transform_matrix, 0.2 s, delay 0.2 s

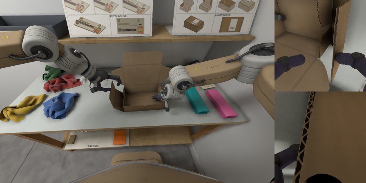R 472 -172 811, 51 0 -86, 0 100 0, 4, tips 0 -14 131, 0 7 129. L 458 102 941, 19 -49 -85, -3 86 -51, 45, tips 0 31 130, 0 -30 130. Base. Head -3 49. Camera 106 -3 1308, 65 -3 -76, -5 -100 0
right matrix: -0.861 0.001 0.508 0.472 0.000 1.000 -0.001 -0.172 -0.508 -0.001 -0.861 0.811; gripper: 0.004; thumb: 0.000 -0.014 0.131; index: 0.000 0.007 0.129
left matrix: -0.980 -0.029 0.195 0.458 -0.124 0.860 -0.494 0.102 -0.153 -0.509 -0.847 0.941; gripper: 0.045; thumb: 0.000 0.031 0.130; index: 0.000 -0.030 0.130
base: 0.000 0.000 0.000
head: -0.051 0.852

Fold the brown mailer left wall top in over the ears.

right matrix: -0.860 0.001 0.510 0.472 0.002 1.000 0.000 -0.171 -0.510 0.001 -0.860 0.811; gripper: 0.000; thumb: 0.000 0.001 0.121; index: 0.000 -0.010 0.117
left matrix: -0.981 -0.032 0.192 0.466 -0.155 0.723 -0.674 0.183 -0.117 -0.690 -0.714 0.944; thumb: 0.000 0.030 0.130
